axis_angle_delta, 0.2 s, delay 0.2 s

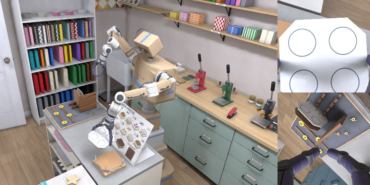R 423 -203 1192, 42 -7 -90, -69 62 -37, 12, tips 0 -15 146, 0 14 146. L 589 379 1016, 37 -9 -92, 38 -89 25, 126, tips 0 81 142, 0 -82 142. Base. Camera 1003 1562 2031, -44 -76 -48, -88 47 5

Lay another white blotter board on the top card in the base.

right position: 0.0 0.0 0.0; rotation: -0.26 0.87 0.42 0.1; gripper: 1.3; thumb: 0.0 0.0 0.0; index: 0.0 0.0 0.0
left position: -0.8 7.8 -4.0; rotation: 0.74 0.09 -0.67 14.0; thumb: 0.0 -0.5 0.2; index: 0.0 0.9 0.4
base: 0.0 0.0 0.0
